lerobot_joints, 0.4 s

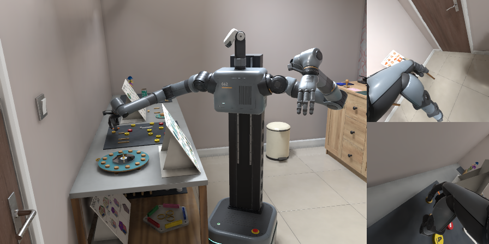R joints -33 66 26 79 37 -88 104, 180 -819 46, 0 0 -100, -65 -76 0, 22, tips 17 20 107, 26 73 109, 6 44 75, -13 41 66. L joints 13 75 24 127 77 -99 34, 476 375 350, 0 0 -100, -100 0 0, 96, tips 17 13 122, 29 -106 123, 6 -107 125, -18 -107 121. Torso joints 618. Base. Camera 1896 460 736, -87 -39 -30, -39 92 -5
{"right_j1.pos": -33.0, "right_j2.pos": 66.1, "right_j3.pos": 25.9, "right_j4.pos": 78.7, "right_j5.pos": 37.4, "right_j6.pos": -87.6, "right_j7.pos": 103.8, "right_grip.pos": 22, "right_thumb_x.pos": 17.1, "right_thumb_y.pos": 20.3, "right_thumb_z.pos": 107.5, "right_index_x.pos": 26.3, "right_index_y.pos": 72.7, "right_index_z.pos": 109.2, "right_middle_x.pos": 5.6, "right_middle_y.pos": 44.0, "right_middle_z.pos": 74.7, "right_ring_x.pos": -13.1, "right_ring_y.pos": 40.5, "right_ring_z.pos": 66.5, "left_j1.pos": 13.1, "left_j2.pos": 75.1, "left_j3.pos": 24.4, "left_j4.pos": 127.4, "left_j5.pos": 77.0, "left_j6.pos": -98.6, "left_j7.pos": 33.5, "left_grip.pos": 100, "left_thumb_x.pos": 16.8, "left_thumb_y.pos": 12.6, "left_thumb_z.pos": 122.0, "left_index_x.pos": 29.1, "left_index_y.pos": -106.0, "left_index_z.pos": 123.5, "left_middle_x.pos": 5.6, "left_middle_y.pos": -106.9, "left_middle_z.pos": 124.6, "left_ring_x.pos": -18.0, "left_ring_y.pos": -107.0, "left_ring_z.pos": 121.0, "t1.pos": 618.1, "forward.pos": 0.0, "left.pos": 0.0, "turn_left.pos": 0.0}

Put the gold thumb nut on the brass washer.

{"right_j1.pos": -21.5, "right_j2.pos": 68.3, "right_j3.pos": 19.6, "right_j4.pos": 58.0, "right_j5.pos": 38.9, "right_j6.pos": -88.7, "right_j7.pos": 107.9, "right_grip.pos": 23, "right_thumb_x.pos": 17.2, "right_thumb_y.pos": 20.1, "right_thumb_z.pos": 107.5, "right_index_x.pos": 26.7, "right_index_y.pos": 72.7, "right_index_z.pos": 109.1, "right_middle_x.pos": 5.6, "right_middle_y.pos": 44.1, "right_middle_z.pos": 74.0, "right_ring_x.pos": -13.3, "right_ring_y.pos": 40.0, "right_ring_z.pos": 66.0, "left_j1.pos": 13.0, "left_j2.pos": 74.9, "left_j3.pos": 24.4, "left_j4.pos": 127.4, "left_j5.pos": 76.9, "left_j6.pos": -98.6, "left_j7.pos": 33.4, "left_grip.pos": 100, "left_thumb_x.pos": 16.8, "left_thumb_y.pos": 12.6, "left_thumb_z.pos": 122.0, "left_index_x.pos": 29.1, "left_index_y.pos": -106.0, "left_index_z.pos": 123.5, "left_middle_x.pos": 5.6, "left_middle_y.pos": -106.9, "left_middle_z.pos": 124.6, "left_ring_x.pos": -18.0, "left_ring_y.pos": -107.0, "left_ring_z.pos": 121.0, "t1.pos": 618.8, "forward.pos": -0.1, "left.pos": 0.0, "turn_left.pos": 0.0}
